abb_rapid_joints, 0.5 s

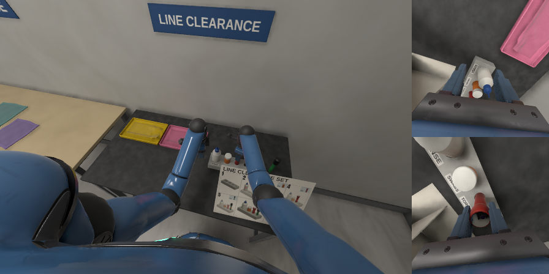R joints -16 34 58 0 -92 122, 610 -61 964, 0 -1 -100, 96 -27 0, 35. L joints -8 17 100 0 -111 -67, 541 153 1049, 10 -1 -99, 96 26 10, 56. Torso joints 830. Base. Camera 104 18 1750, 60 15 -78, 24 -97 0
T_ROB_R: MoveAbsJ [-16.4,34.0,57.9,-0.3,-91.9,122.0], vmax, fine, tool0;
T_ROB_R: g_MoveTo 35.1;
T_ROB_L: MoveAbsJ [-7.8,17.2,100.2,0.0,-111.4,-67.4], vmax, fine, tool0;
T_ROB_L: g_MoveTo 56.5;
Set_torso [830.1];
Set_base [0.0,0.0,0.0];

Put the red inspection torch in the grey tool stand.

T_ROB_R: MoveAbsJ [-16.4,34.3,55.9,-0.3,-90.2,122.0], vmax, fine, tool0;
T_ROB_R: g_MoveTo 30.2;
T_ROB_L: MoveAbsJ [-7.7,17.3,100.0,0.0,-111.3,-67.4], vmax, fine, tool0;
